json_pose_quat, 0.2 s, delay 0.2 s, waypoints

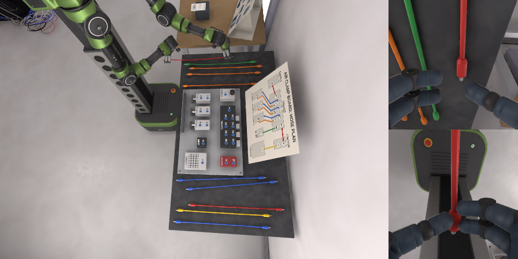R 234 41 845, -33 -11 -94, 18 -98 5, 4, tips 0 -9 127, 12 12 131, -12 12 132. L 694 53 860, 34 -8 -94, 8 100 -5, 24, tips 0 21 130, 12 -20 131, -12 -20 131. Base. Camera 610 -916 2014, -12 33 -94, 99 4 -11
{"right": {"position": [0.234, 0.041, 0.845], "rotation": [0.039, 0.981, 0.084, -0.170], "gripper": 0.004, "thumb": [0.000, -0.009, 0.127], "index": [0.012, 0.012, 0.131], "middle": [-0.012, 0.012, 0.132]}, "left": {"position": [0.694, 0.053, 0.860], "rotation": [0.173, 0.035, 0.984, -0.033], "gripper": 0.024, "thumb": [0.000, 0.021, 0.130], "index": [0.012, -0.020, 0.131], "middle": [-0.012, -0.020, 0.131]}, "base": [0.000, 0.000, 0.000]}

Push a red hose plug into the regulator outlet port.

{"right": {"position": [0.231, 0.040, 0.845], "rotation": [0.038, 0.981, 0.082, -0.173], "gripper": 0.000, "thumb": [0.000, -0.002, 0.123], "index": [0.012, 0.005, 0.126], "middle": [-0.012, 0.002, 0.126]}, "left": {"position": [0.693, 0.052, 0.859], "rotation": [0.172, 0.035, 0.984, -0.035]}}
